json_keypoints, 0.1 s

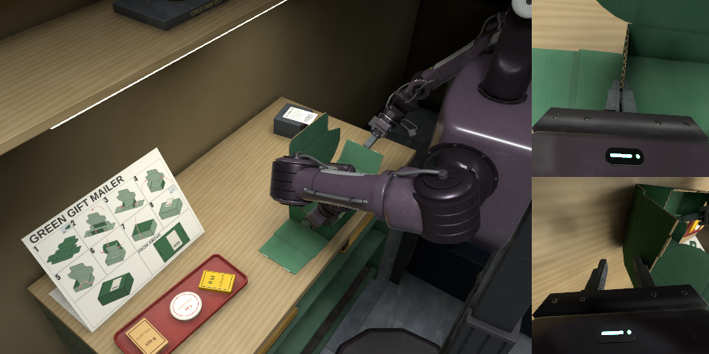R 382 -393 102, 37 58 -72, -11 80 59, 42. L 428 -70 33, 51 -8 -85, -15 -99 1, 3. Base. Camera 64 793 1076, 37 -63 -68, -87 -50 -1
{"right": {"points": [338.2, -463.5, 189.1, 385.5, -418.1, 84.0, 378.8, -368.6, 120.6]}, "left": {"points": [366.7, -59.7, 135.4, 426.5, -80.8, 32.9, 429.9, -58.5, 32.8]}, "base": [0.0, 0.0, 0.000]}

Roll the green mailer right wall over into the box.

{"right": {"points": [335.0, -431.9, 207.7, 388.1, -403.5, 97.3, 380.3, -339.4, 135.7]}, "left": {"points": [364.9, -59.6, 131.1, 426.4, -78.4, 29.3, 429.2, -58.6, 29.3]}, "base": [0.1, 0.0, 0.000]}
